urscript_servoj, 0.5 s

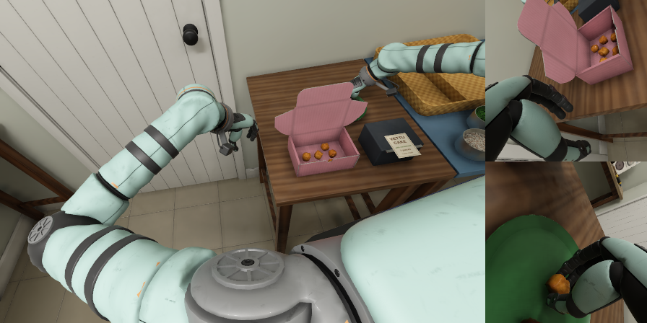R joints 66 55 -77 62 139 -48 -75, 603 -263 21, 26 -5 -97, 18 98 0, 18, tips 13 24 104, 18 55 105, 3 54 105. L joints 51 62 -42 119 95 -73 15, 449 142 153, 8 4 -100, -42 91 0, 40, tips 12 -13 104, 18 -65 105, 4 -66 105. Torso joints 256. Base. Camera 50 226 614, 59 -11 -80, -30 -95 -9
servoj([1.1564, 0.9536, -1.3495, 1.0850, 2.4286, -0.8332, -1.3115]) # right
rq_move(197) # right
set_thumb([0.013, 0.024, 0.104]) # right
set_index([0.018, 0.055, 0.105]) # right
set_middle([0.003, 0.054, 0.105]) # right
servoj([0.8868, 1.0753, -0.7404, 2.0820, 1.6545, -1.2736, 0.2584]) # left
rq_move(130) # left
set_thumb([0.012, -0.013, 0.104]) # left
set_index([0.018, -0.065, 0.105]) # left
set_middle([0.004, -0.066, 0.105]) # left
set_torso([0.256])
set_base([0.000, 0.000, 0.0000])

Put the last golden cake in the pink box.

servoj([1.2247, 1.0185, -1.3918, 1.1682, 2.4410, -0.8396, -1.2464]) # right
rq_move(246) # right
set_thumb([0.013, 0.028, 0.104]) # right
set_index([0.017, 0.052, 0.104]) # right
set_middle([0.003, 0.054, 0.104]) # right
servoj([0.8846, 1.0731, -0.7417, 2.0795, 1.6522, -1.2723, 0.2559]) # left
set_index([0.018, -0.066, 0.105]) # left
set_torso([0.257])
set_base([0.000, 0.000, -0.0001])
